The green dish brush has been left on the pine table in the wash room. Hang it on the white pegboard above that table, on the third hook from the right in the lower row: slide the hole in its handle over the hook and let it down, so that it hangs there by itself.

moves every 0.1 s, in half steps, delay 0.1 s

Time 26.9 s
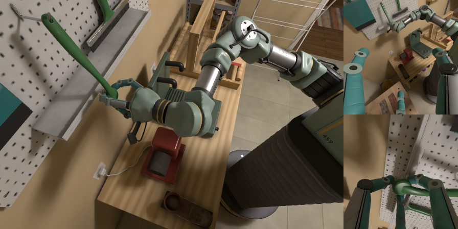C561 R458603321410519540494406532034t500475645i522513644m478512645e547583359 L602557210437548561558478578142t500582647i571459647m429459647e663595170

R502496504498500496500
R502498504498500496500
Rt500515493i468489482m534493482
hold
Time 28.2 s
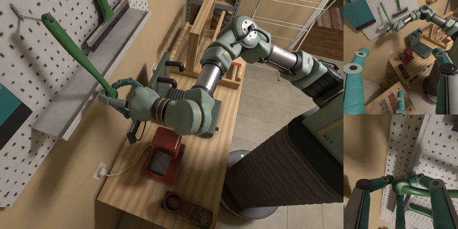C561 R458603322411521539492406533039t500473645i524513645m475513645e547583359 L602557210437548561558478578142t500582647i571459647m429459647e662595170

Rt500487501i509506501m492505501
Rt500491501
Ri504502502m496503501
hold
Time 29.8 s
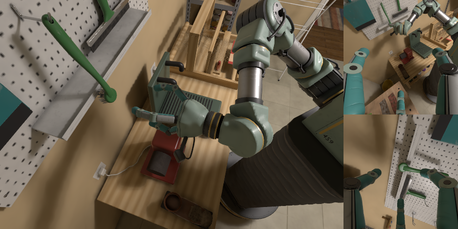C561 R487598309410521539492406533098t500443647i549528647m451528647e555568354 L602557210437548561558478578142t500582647i571459647m429459647e662595170

R514496503
hold
hold
hold
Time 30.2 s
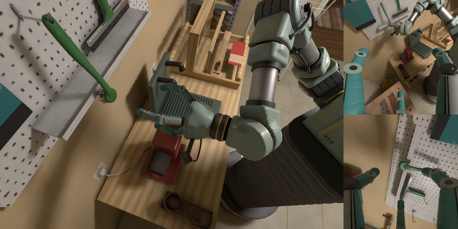C561 R490598308411521539492406533104t500440646i552530647m448530646e562560349 L602557210437548561558478578142t500582647i571459647m429459647e662595170

hold
hold
hold
hold
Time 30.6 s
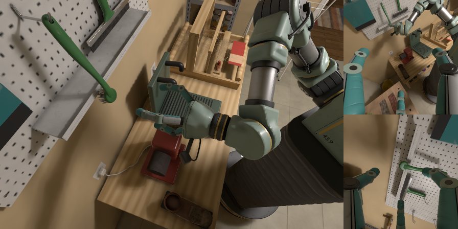C561 R490598308411522539492406533104t500440646i552530647m448530646e562560349 L602557210437548561558478578142t500582647i571459647m429459647e662595170

hold
hold
hold
hold
hold
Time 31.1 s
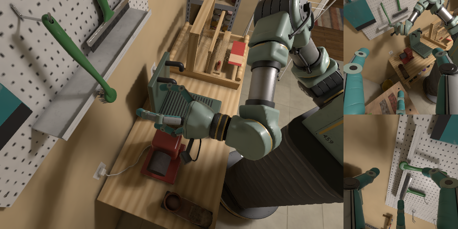C561 R490598308411522539492406533104t500440646i552530647m448530646e562560349 L602557210437548561558478578142t500582647i571459647m429459647e662595170

hold
hold
hold
hold
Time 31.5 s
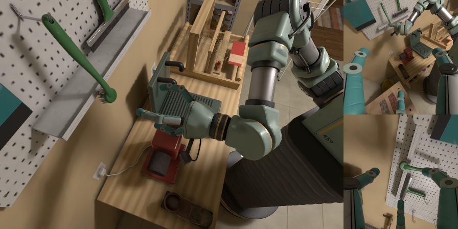C561 R490598308411522539492406533104t500440646i552530647m448530646e562560349 L602557210437548561558478578142t500582647i571459647m429459647e662595170

done
